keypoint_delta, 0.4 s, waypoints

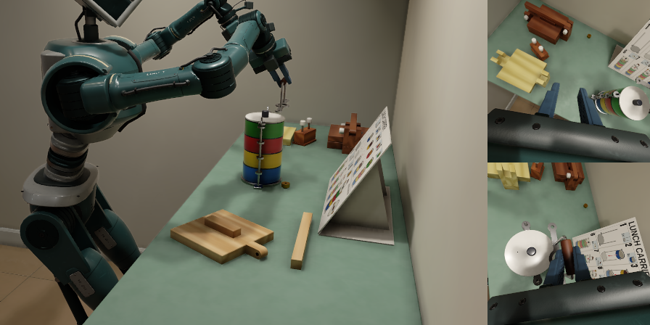R 127 270 1526, 49 78 40, 87 -45 -19, 16. L 35 232 1821, 60 80 3, 5 0 -100, 32. Base. Camera 590, 1 32 95, 100 -4 0

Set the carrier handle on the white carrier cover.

R457508534509493500482507508 L500500500 B500500500
